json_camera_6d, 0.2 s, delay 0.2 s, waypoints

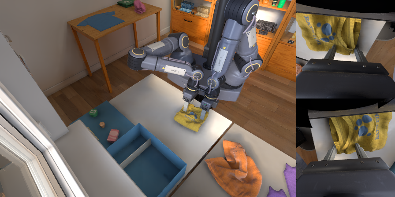R 234 47 1034, -6 80 59, -60 45 -67, 60. L 317 88 990, -5 78 62, 60 -47 64, 59. Base. Camera 814, -6 -69 -72
{"right": {"position": [0.234, 0.047, 1.034], "rotation": [0.801, 0.396, -0.450, -0.596, 0.445, -0.668], "gripper": 0.060}, "left": {"position": [0.317, 0.088, 0.990], "rotation": [-0.795, -0.408, 0.449, 0.604, -0.468, 0.645], "gripper": 0.059}, "base": [0.000, 0.000, 0.000]}

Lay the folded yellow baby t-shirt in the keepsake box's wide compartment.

{"right": {"position": [0.230, 0.052, 1.032], "rotation": [0.800, 0.399, -0.449, -0.595, 0.421, -0.685], "gripper": 0.046}, "left": {"position": [0.310, 0.091, 0.980], "rotation": [-0.797, -0.404, 0.449, 0.598, -0.430, 0.676], "gripper": 0.043}, "base": [0.000, 0.000, 0.001]}
